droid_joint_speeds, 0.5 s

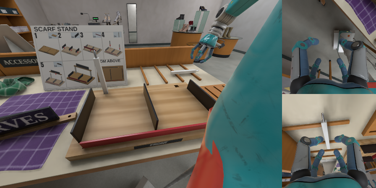R joints 46 104 -99 66 -21 59 30, 265 -711 103, 20 29 -93, -5 96 29, 43, tips 0 -28 123, 28 0 123, 0 28 123, -27 0 123. L joints 53 74 -38 121 -88 101 11, 382 329 232, 0 0 -100, 70 -71 0, 70, tips 0 42 123, 42 0 123, 0 -42 123, -42 0 123. Torso joints 478. Base. Head -48 38. Camera 134 -64 284, 53 -59 -62, -74 -67 0

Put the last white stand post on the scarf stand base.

[-0.13, -0.16, -0.01, -0.25, 0.14, 0.01, -0.30, 0.66, 0.000, 0.000, 0.000, 0.000, 0.000, 0.000, 0.000, 0.000, 0.000, 0.000, 0.000, 0.000, 0.00, 0.00, 0.00, 0.00, 0.00, 0.00, 0.00, 0.45, 0.000, 0.000, 0.000, 0.000, 0.000, 0.000, 0.000, 0.000, 0.000, 0.000, 0.000, 0.000, 0.000, 0.000, 0.000, 0.000, 0.00, 0.00]
